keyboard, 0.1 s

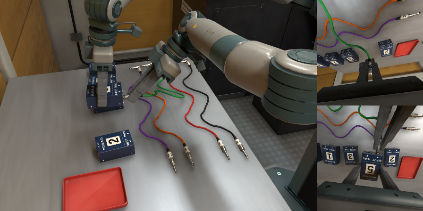R -165 483 646, -14 99 -3, 16 -1 -99, 65. L -77 486 644, -66 74 -11, 16 0 -99, 11. Camera 610, 0 63 78, 100 0 0

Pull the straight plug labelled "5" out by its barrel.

R> x10 L> d4 w1 x11
